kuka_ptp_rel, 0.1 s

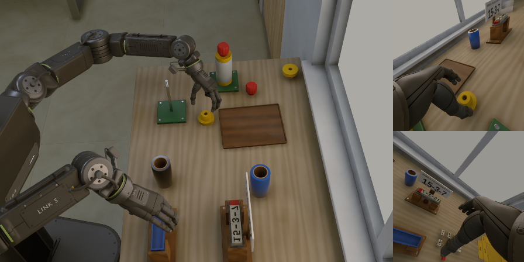R joints 137 32 -117 96 97 -68 61, 557 -114 306, 0 0 -100, 100 0 0, 81, tips 13 -10 103, 18 89 104, 3 90 105, -11 90 102, -24 88 86. L joints 47 71 -41 79 103 -62 -10, 543 422 73, -8 -35 -93, -97 23 0, 62, tips 13 -2 104, 20 -76 105, 5 -77 105, -9 -34 55, -18 -33 50. Torso joints 621. Base. Camera 827 -567 1239, -19 59 -78, 97 22 -7

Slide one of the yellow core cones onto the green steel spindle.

L: PTP_REL {A1 -0.33, A2 -0.64, A3 0.30, A4 -1.27, A5 1.08, A6 -0.28, A7 -0.92}
L: GRIP(62.6)
